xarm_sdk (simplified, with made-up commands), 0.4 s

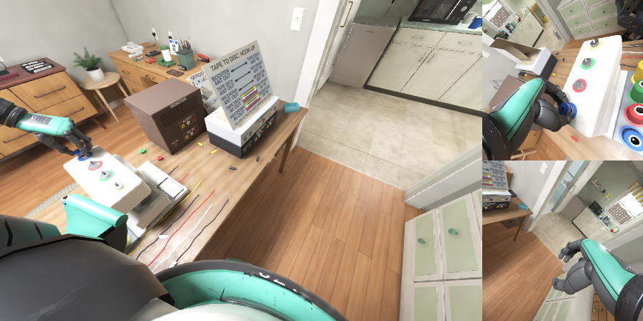R 314 -398 544, 14 0 -99, 99 0 14, 44, tips 16 17 125, 24 76 125, 6 76 125, -10 40 66, -21 39 59. L 246 656 266, 0 0 -100, -58 82 0, 21, tips 16 -27 124, 24 -61 125, 6 -65 125, -10 -42 56, -22 -42 51. Base. Head 20 48. Camera 94 27 643, 59 23 -77, 34 -94 -2
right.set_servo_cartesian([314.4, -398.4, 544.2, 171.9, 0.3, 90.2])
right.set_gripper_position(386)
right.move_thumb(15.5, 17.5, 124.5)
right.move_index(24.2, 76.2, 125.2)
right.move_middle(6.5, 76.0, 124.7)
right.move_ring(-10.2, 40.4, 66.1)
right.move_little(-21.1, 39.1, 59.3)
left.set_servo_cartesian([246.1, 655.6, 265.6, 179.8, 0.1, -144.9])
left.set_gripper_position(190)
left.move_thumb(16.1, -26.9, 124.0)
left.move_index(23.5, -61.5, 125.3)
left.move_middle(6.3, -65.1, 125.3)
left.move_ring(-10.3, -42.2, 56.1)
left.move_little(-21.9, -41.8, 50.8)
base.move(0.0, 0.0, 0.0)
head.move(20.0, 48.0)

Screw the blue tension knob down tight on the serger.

right.set_servo_cartesian([314.3, -398.0, 544.3, 172.0, 0.3, 90.2])
right.set_gripper_position(390)
right.move_thumb(15.5, 17.3, 124.5)
right.move_index(24.2, 76.3, 125.2)
right.move_middle(6.4, 75.5, 124.7)
right.move_ring(-10.3, 40.5, 65.4)
right.move_little(-20.6, 38.9, 59.1)
left.set_servo_cartesian([246.2, 656.7, 265.8, 179.7, -0.3, -146.4])
left.set_gripper_position(254)
left.move_thumb(16.6, -22.6, 124.1)
left.move_index(23.8, -64.8, 125.8)
left.move_middle(6.3, -68.2, 125.7)
left.move_ring(-10.2, -41.1, 56.1)
left.move_little(-21.4, -41.3, 51.1)
base.move(0.0, 0.1, 0.0)
